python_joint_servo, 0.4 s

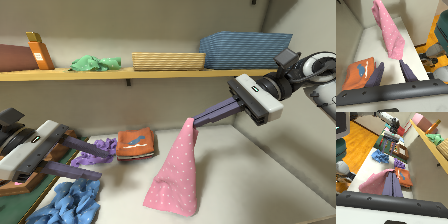R joints 74 48 -37 105 -64 79 -50, 442 -85 1088, 10 84 -53, 92 13 37, 2. L joints 134 85 -121 122 -50 60 -55, 394 199 971, 22 -72 -66, -98 -14 -17, 56. Torso joints 246. Base. Head 0 25. Camera 162 0 1248, 91 0 -42, 0 -100 0
right.servo_j([1.291, 0.846, -0.651, 1.837, -1.111, 1.385, -0.869])
right.gripper.move(0.002)
left.servo_j([2.332, 1.481, -2.113, 2.137, -0.867, 1.041, -0.964])
left.gripper.move(0.056)
torso.move(0.246)
base.move(0.000, 0.000, 0.000)
head.move(0.001, 0.436)

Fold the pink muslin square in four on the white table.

right.servo_j([1.276, 0.850, -0.647, 1.844, -1.114, 1.379, -0.876])
right.gripper.move(0.001)
left.servo_j([2.191, 1.505, -2.102, 2.162, -0.923, 0.959, -1.029])
torso.move(0.286)
